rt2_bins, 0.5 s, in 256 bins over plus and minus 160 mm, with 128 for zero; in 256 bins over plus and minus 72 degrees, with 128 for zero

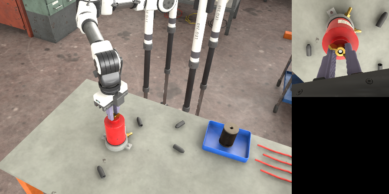R 791 164 162, -1 0 -100, -100 7 1, 18. Camera 1217 595 808, -60 -41 -68, -58 81 2

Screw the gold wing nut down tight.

0 128 128 128 128 128 127 162
